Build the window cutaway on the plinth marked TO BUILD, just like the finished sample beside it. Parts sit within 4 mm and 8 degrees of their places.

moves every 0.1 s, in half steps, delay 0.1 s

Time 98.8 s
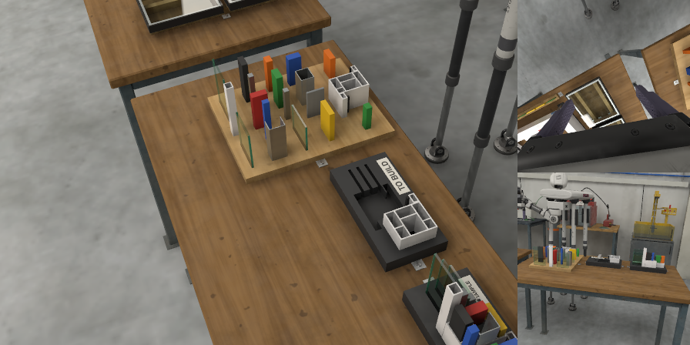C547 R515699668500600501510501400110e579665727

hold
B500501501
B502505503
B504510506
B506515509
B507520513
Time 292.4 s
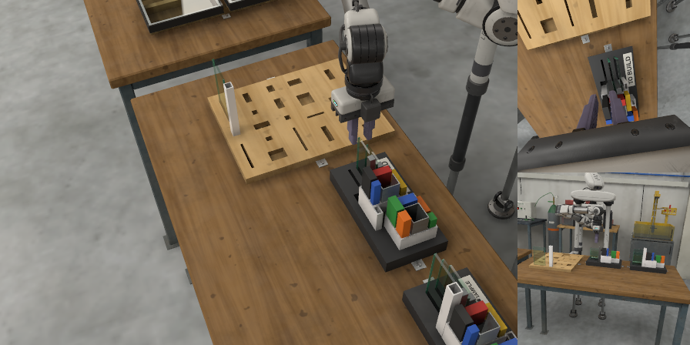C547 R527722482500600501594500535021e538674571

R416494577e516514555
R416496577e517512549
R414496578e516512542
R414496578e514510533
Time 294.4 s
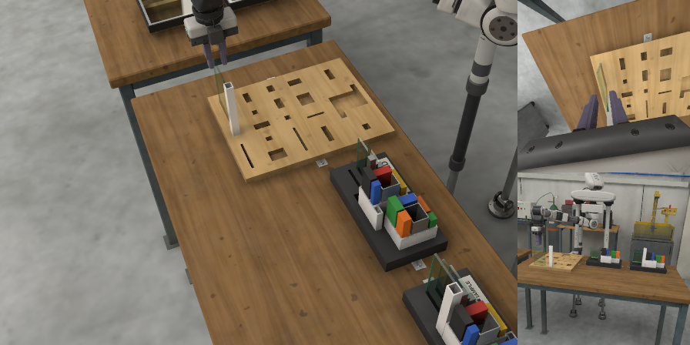C547 R455728546500600501594500535021e538686579

hold
hold
hold
R500506500
R499514499
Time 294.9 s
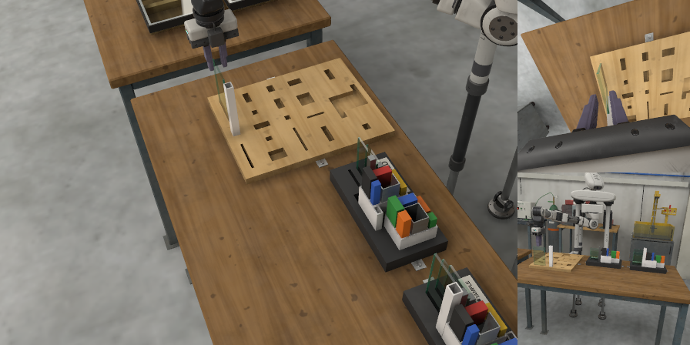C547 R455728546500600501594500535021e538686580

R499526499
R501532499
R503530500
R500522500
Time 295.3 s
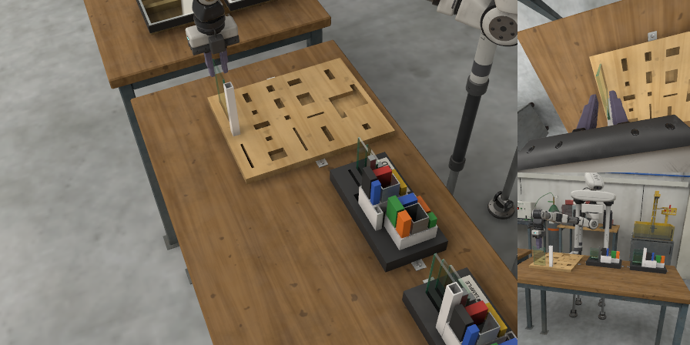C547 R455734546500600501594500535021e538689581

R500512500
hold
R500500500
R499500501500500500478
hold
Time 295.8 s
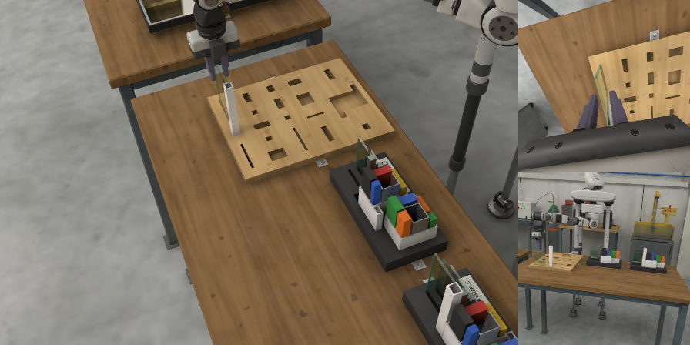C547 R455736546500600501594500535021e538690581

R500500500
hold
hold
hold
hold
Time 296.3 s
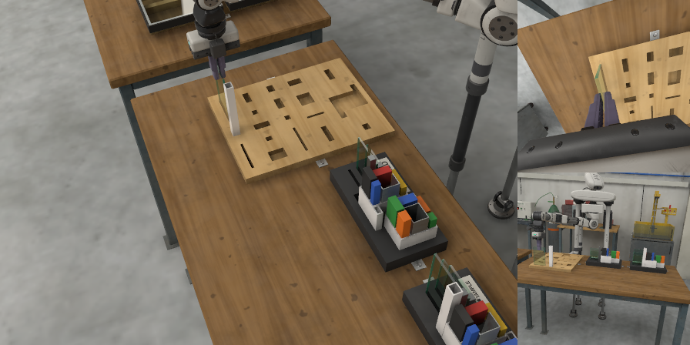C547 R455736546500600501594500535005e538690581

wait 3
R500488500
R500472500
R500444500e501468489
R500418500e498458480
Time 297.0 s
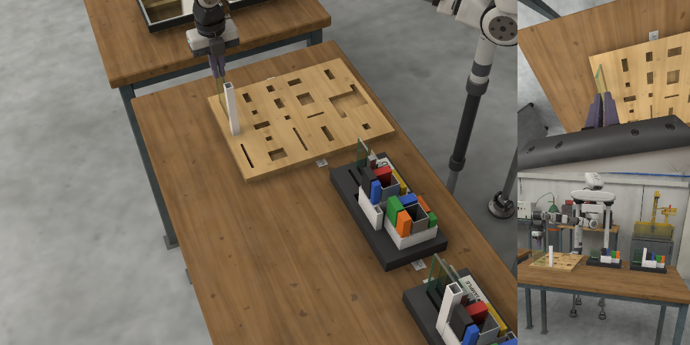C547 R455731546500600501594500535005e538687580

R500398500e499446472
R500388500e499444463
R500384500e500442455
R504384496e500444449
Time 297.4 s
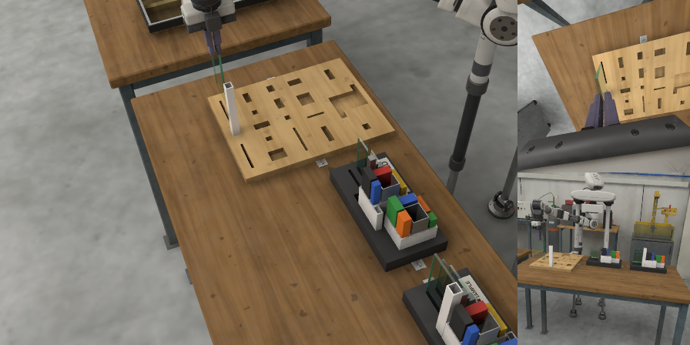C547 R455712546500600501594500535005e538676573

R524394479e508448469
R545412460e517456498
R566444442e524470530
R581474431499500499500e524484545
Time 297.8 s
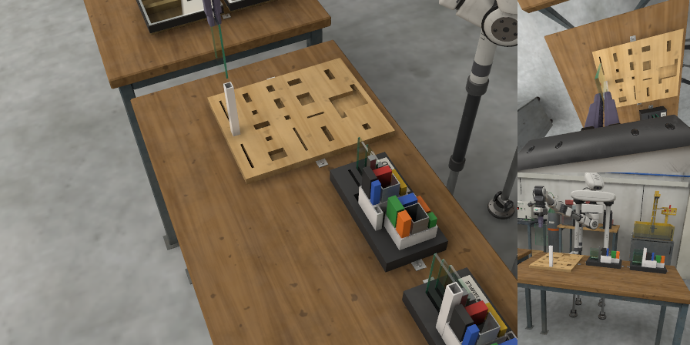C547 R461692541499600501594500535005e541667571

R587506426e524498551
R585524425e517506544
R585534425497500500500e512512538
R585536425496500498500e510512529
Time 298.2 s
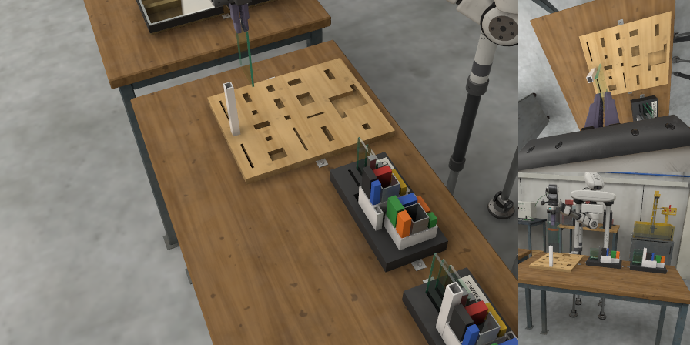C547 R478694526500600501594500535005e545667580

R585534425e506510519
R585534425e499510508
R585534425e497508503
R585536425e496508498
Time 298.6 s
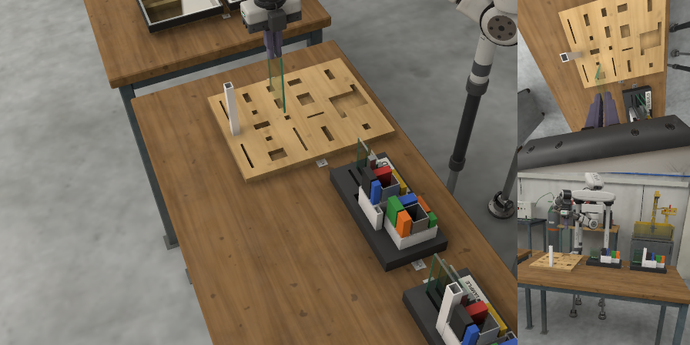C547 R495701511500600500594500535005e545669583

R585536425497500497500e494504490
R587536423e490504482
R585534425e487502477
R585534425499500499500e485500471
